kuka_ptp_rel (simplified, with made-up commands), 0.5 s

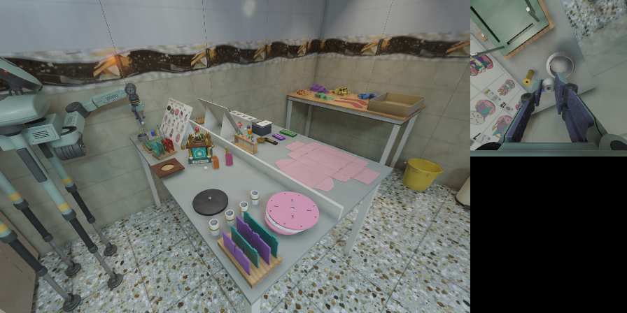R joints -85 107 74 96 78 102 104, 650 302 161, 6 11 -99, -88 47 0, 22. Torso joints 575. Base. Camera 462 -1289 663, 46 73 -51, 83 -56 -4

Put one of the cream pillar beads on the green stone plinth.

PTP_REL {A1 0.34, A2 1.03, A3 -5.57, A4 12.65, A5 -5.28, A6 0.28, A7 -3.05}
GRIP(13.6)
